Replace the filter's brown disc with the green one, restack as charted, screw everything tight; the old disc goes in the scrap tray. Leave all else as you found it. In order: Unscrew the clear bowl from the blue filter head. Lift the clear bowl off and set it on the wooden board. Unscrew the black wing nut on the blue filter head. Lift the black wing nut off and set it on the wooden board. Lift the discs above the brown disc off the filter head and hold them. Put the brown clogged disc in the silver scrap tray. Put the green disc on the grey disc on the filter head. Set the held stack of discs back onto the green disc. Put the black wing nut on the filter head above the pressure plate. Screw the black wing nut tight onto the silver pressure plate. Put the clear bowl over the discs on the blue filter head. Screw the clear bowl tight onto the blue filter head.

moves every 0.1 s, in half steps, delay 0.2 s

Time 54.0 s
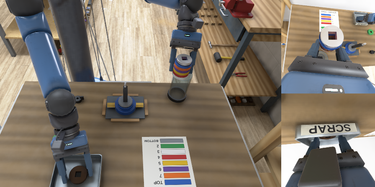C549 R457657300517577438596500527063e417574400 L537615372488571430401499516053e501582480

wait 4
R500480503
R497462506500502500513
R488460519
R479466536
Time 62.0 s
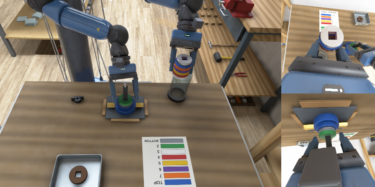C549 R492646365513576437598501521072e413587437 L537615372488571430401499516053e501582480

R478458538503500500490 L424506498
R461476529514500503500 L414506496499500501500
R446500518524500505500 L411508496
R433516508530500505500 L410508495
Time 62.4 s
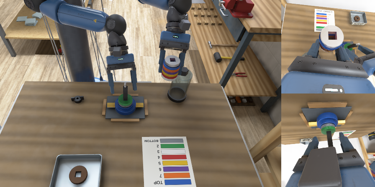C549 R489638372513577438598501521072e408588441 L526616371488571430401499516053e496584482

R426524504534500507500 L411508493
R425526505534500507500 L415508495
R423526506531500506500 L419508496
R423524506532502508500 L438504498
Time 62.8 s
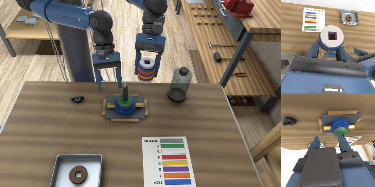C549 R475641375510589456598500521062e401589443 L506618370488571430401499516053e489586486

R423522506532502508500 L458502499
R425522505532500508500 L480500499
R428522505531500506500
R440518504525502506500 L500500500
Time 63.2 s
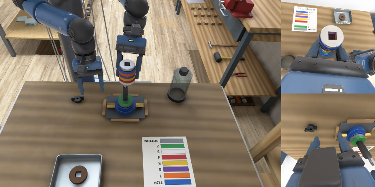C549 R457646376505598479598500521062e397589444 L492619369488570430401499516053e485587488

R456512503518502505500
R477506502508500503500
R493502501
hold
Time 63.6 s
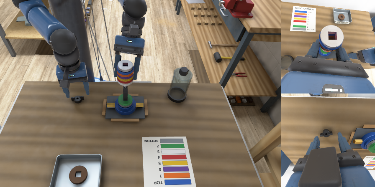C549 R444650377501600499598500520062e397589443 L491620369488570430401499516053e485587488

hold
R501508499501500501500 L501512499
R501518499 L503524500
R501526499500502500500 L501532501499500499500
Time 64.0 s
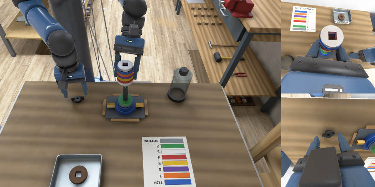C549 R443651377500600500598500520062e397589443 L491619369488570430401499516053e485587488

R500532500 L499536501
R500528500 L499532501
R500518500500500500473 L500528503
R500510500 L501532501
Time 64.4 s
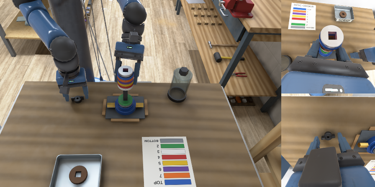C549 R444656377500600500598500519062e398589442 L491627369488570430401499516053e485587489

L500538500
L500546500
L500550500
L500540500500500500500
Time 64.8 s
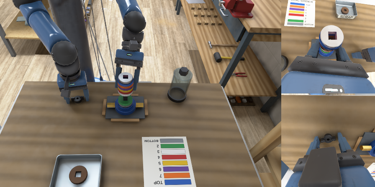C549 R444659377500600500598500519062e398589441 L491634369488570430401499516053e485587489

L501528501501500499519
L499516501
L499506501500500500500
R500500500
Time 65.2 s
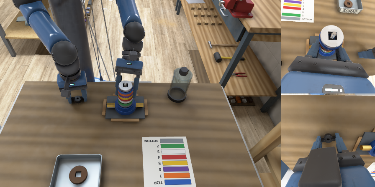C549 R444659376500600500598500519047e398589441 L491644369488571430401500517053e485587487

hold
hold
L500500500
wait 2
R503480500 L503488511
R509458497 L506472527500500500520
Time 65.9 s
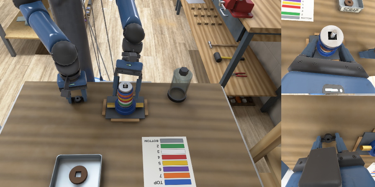C549 R444659377500600500598500519047e398589441 L491645369488571430401500517072e485587487

R527440496 L510458540
R547426494 L519446543503500500500
R561422489 L537440534513500499500
R567424486 L555440520523500495500
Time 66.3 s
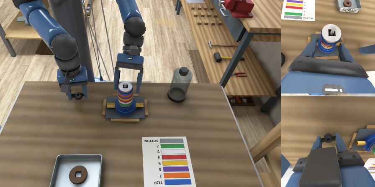C549 R446651376500600500598500519047e399589440 L492639374488571430401500517072e485588493

R571426485 L568442510528500495500
R573430484 L573446505531500495500
R578438484 L572460503530500494500
R584448487 L569474506528500495500
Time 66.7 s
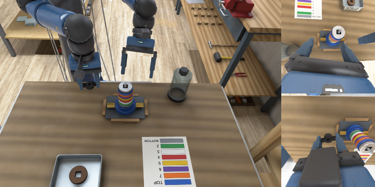C549 R461634374499600500598501519047e408587432 L503626380490580441401500516092e487587491

R589460487 L568486507531500495500
R588474485 L569492509533500494500
R573486486500500500500 L569498509533500494500
R550494489 L572502509533500494500
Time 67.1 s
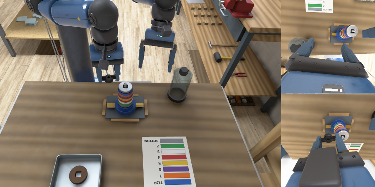C549 R479622370499600500598501519047e422582422 L519620381493592461401499517092e494582477

R524498494 L573502508533500494500
L571502508531500492500
L559500510526500495500
L544500508518500496500
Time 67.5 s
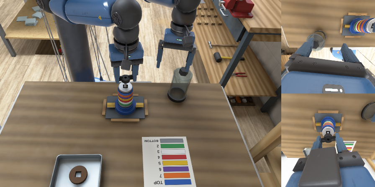C549 R491620368499600501598501519047e431576417 L535620383497599485401499517092e503574464

L524500505510500496500
hold
hold
hold
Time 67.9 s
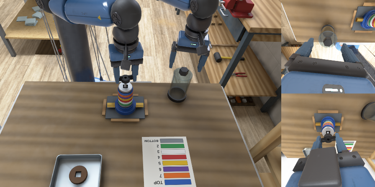C549 R491620368499600500598501519047e431577417 L545620385500600500401500516092e509567456

R499512501
R497524503
R497528503
R500526500
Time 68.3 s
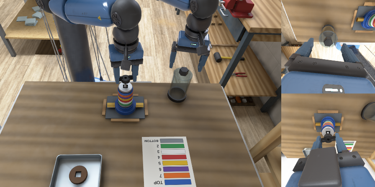C549 R491621368499600500598501519047e431577417 L545620385500600500401500516092e509567456

R500516500
R500504500
R500502500500500500500
hold
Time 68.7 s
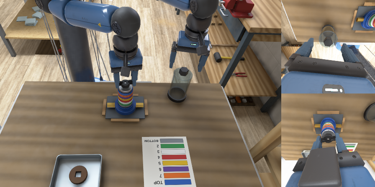C549 R491626368499600501598500519047e430577418 L545620385500600500401500516092e509567456

R500502500500508500500
R500502500499546499500
R500502500499586499500
R500502500499604499500
